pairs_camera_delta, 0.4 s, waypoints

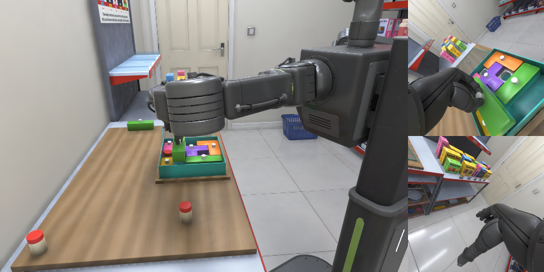R 522 -260 1191, 2 92 40, -49 -34 80, 81, tips 13 -10 103, 18 89 104, 3 90 105, -11 90 102, -24 88 86. L -86 14 863, 4 91 40, -7 41 -91, 7, tips 12 -28 104, 20 -48 105, 5 -47 105, -8 -36 47, -18 -35 43. Base. Camera 490, -2 -92 -40

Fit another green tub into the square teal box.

R: position x=+0 y=+0 z=+0 thumb thumb_x=+0 thumb_y=+0 thumb_z=+0 | L: position x=+0 y=+9 z=+5 rotation rx=+0.1 ry=-0.4 rz=-0.3 grip=-7 thumb thumb_x=+1 thumb_y=-13 thumb_z=-4 index index_x=-2 index_y=+8 index_z=-3 middle middle_x=+0 middle_y=+5 middle_z=-2 ring ring_x=+0 ring_y=+0 ring_z=+0 little little_x=+0 little_y=+0 little_z=+0 | base forward=+0 left=+0 turn_left=+0.0
